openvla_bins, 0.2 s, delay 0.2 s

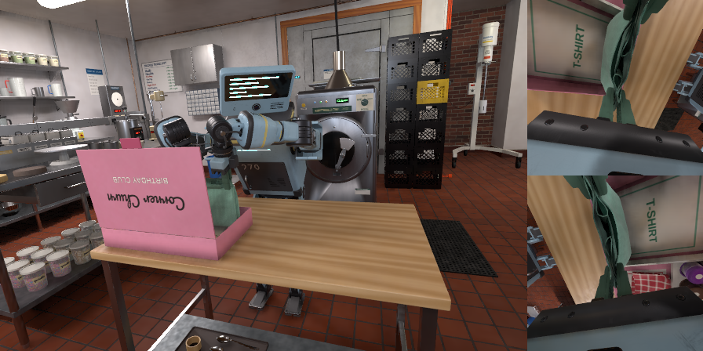R -234 32 1062, 25 86 44, -29 51 -81, 8. L -123 33 1022, 7 86 51, 30 -51 81, 7. Base. Camera 436, -7 -97 -24

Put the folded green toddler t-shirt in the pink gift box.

125 135 123 128 128 128 15 126 135 123 129 127 129 14 128 128 128
